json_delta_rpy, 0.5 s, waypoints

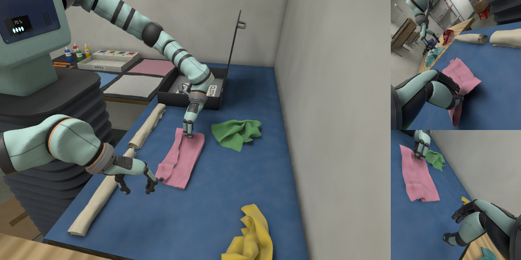R 439 -216 102, 2 1 -100, 91 42 2, 34, tips 13 16 104, 18 63 105, 4 63 105. L 476 103 43, 0 -4 -100, 2 100 -4, 1, tips 14 -35 103, 18 -48 104, 4 -48 104. Base. Camera 662 -528 527, -21 79 -58, 97 25 0

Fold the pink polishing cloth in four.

{"right": {"position": {"x": -0.1, "y": 0.0, "z": -0.1}, "grip": 0.43, "thumb": {"thumb_x": 0.1, "thumb_y": 0.2, "thumb_z": 0.1}, "index": {"index_x": 0.0, "index_y": -0.5, "index_z": 0.1}, "middle": {"middle_x": 0.0, "middle_y": -0.1, "middle_z": 0.0}}, "left": {"position": {"x": -4.1, "y": 8.6, "z": 53.1}, "rotation": {"roll": 0.3, "pitch": 0.0, "yaw": 0.0}, "grip": 0.00, "thumb": {"thumb_x": 0.2, "thumb_y": -7.6, "thumb_z": -3.0}, "index": {"index_x": -0.5, "index_y": 4.9, "index_z": -1.4}, "middle": {"middle_x": 0.1, "middle_y": 1.4, "middle_z": -0.8}}, "base": {"forward": -0.1, "left": 0.0, "turn_left": 0.0}}
